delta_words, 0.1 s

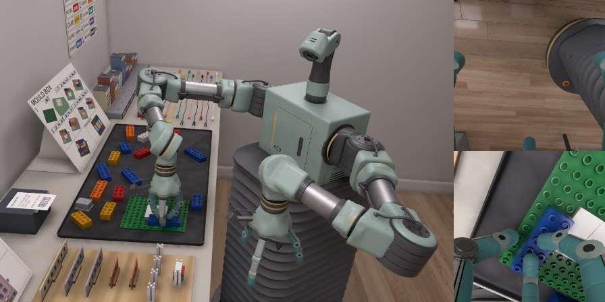R -125 801 1030, -1 100 -8, 1 8 100, 22, tips 0 -22 147, 14 10 144, -14 10 144. L 146 710 783, 0 100 0, -56 0 83, 142, tips 0 82 147, 71 -41 147, -71 -41 147. Base. Camera 843, 4 48 88, 100 -8 0

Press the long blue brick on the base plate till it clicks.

R down 25 away 3 tipright 1 open 29t500501499i519510509m480510509 L left 2 down 1 near 1 tipaway 0 B500500500
